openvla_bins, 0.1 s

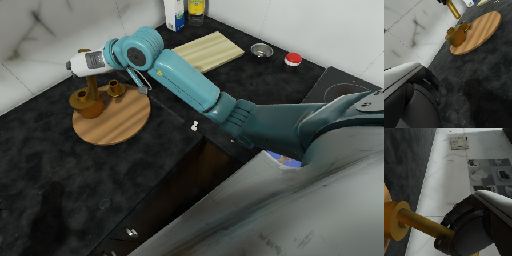R -281 -156 517, -47 -14 87, -87 20 -44, 14, tips 16 32 124, 22 63 125, 4 61 125. L -404 214 411, -4 39 92, 18 91 -37, 18, tips 17 -24 106, 17 -70 108, 6 -44 74. Base. Head -37 57. Camera 543, 0 -54 -84

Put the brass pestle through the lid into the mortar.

119 127 126 139 124 121 1 128 128 128 128 128 128 128 128 128 128 128 128 128 128 128 47 128 128 128 128 128 128 128 128 128 128 128 128 128 128
